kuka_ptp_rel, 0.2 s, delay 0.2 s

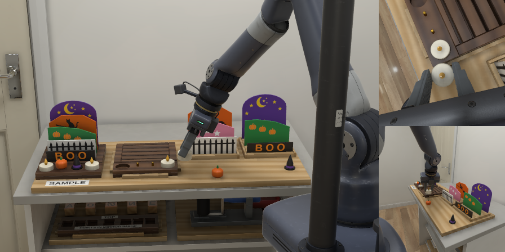R joints -23 34 101 36 29 110, 465 242 87, 20 39 -90, 90 -44 0, 35. Torso joints 512. Camera -976 774 708, 88 -33 -34, -36 -93 -1

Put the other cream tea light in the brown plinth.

PTP_REL {A1 -3.38, A2 4.06, A3 -6.67, A4 -3.14, A5 1.38, A6 5.58}
GRIP(31.0)
